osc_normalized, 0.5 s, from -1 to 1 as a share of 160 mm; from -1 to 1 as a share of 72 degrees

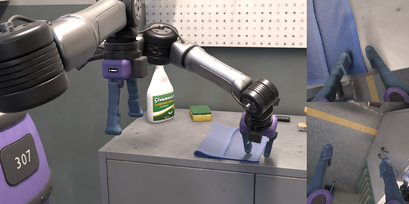R 373 50 221, 0 0 -100, 0 100 0, 100. L 581 462 30, -6 56 -82, 99 -6 -11, 33. Camera 709 -754 485, -31 91 -26, 95 32 -3

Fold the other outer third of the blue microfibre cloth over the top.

[0.000, 0.000, 0.000, 0.000, 0.000, 0.000, -1.00, -0.031, 0.001, -0.067, 0.002, 0.000, -0.002, 0.58]
